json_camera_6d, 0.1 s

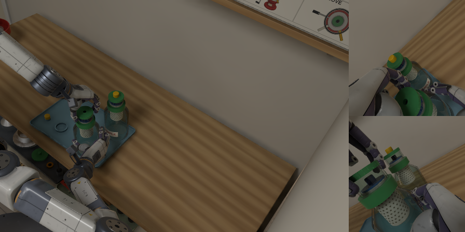R -316 75 1297, -51 -41 76, 85 -38 37, 90, tips 15 -3 124, 21 105 125, 4 98 126, -12 95 122, -28 97 106. L -307 -9 1221, -10 69 72, -71 46 -53, 60, tips 15 -9 124, 24 -84 125, 7 -84 125, -10 -40 66, -21 -39 59. Base. Camera 1111, 11 -68 -72
{"right": {"position": [-0.316, 0.075, 1.297], "rotation": [-0.135, -0.832, -0.539, 0.851, -0.376, 0.366], "gripper": 0.090, "thumb": [0.015, -0.003, 0.124], "index": [0.021, 0.105, 0.125], "middle": [0.004, 0.098, 0.126], "ring": [-0.012, 0.095, 0.122], "little": [-0.028, 0.097, 0.106]}, "left": {"position": [-0.307, -0.009, 1.221], "rotation": [0.696, 0.564, -0.444, -0.711, 0.457, -0.534], "gripper": 0.060, "thumb": [0.015, -0.009, 0.124], "index": [0.024, -0.084, 0.125], "middle": [0.007, -0.084, 0.125], "ring": [-0.010, -0.040, 0.066], "little": [-0.021, -0.039, 0.059]}, "base": [0.000, 0.000, 0.000]}

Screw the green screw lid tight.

{"right": {"position": [-0.316, 0.075, 1.297], "rotation": [-0.139, -0.831, -0.539, 0.851, -0.378, 0.364], "gripper": 0.075, "thumb": [0.014, 0.027, 0.124], "index": [0.021, 0.096, 0.128], "middle": [0.005, 0.089, 0.126], "ring": [-0.012, 0.092, 0.122], "little": [-0.028, 0.098, 0.106]}, "left": {"position": [-0.307, -0.009, 1.221], "rotation": [0.693, 0.567, -0.445, -0.714, 0.455, -0.533], "gripper": 0.059, "thumb": [0.015, -0.012, 0.124], "index": [0.024, -0.082, 0.125], "middle": [0.007, -0.082, 0.125], "ring": [-0.010, -0.040, 0.066], "little": [-0.021, -0.039, 0.060]}, "base": [0.000, 0.000, 0.000]}
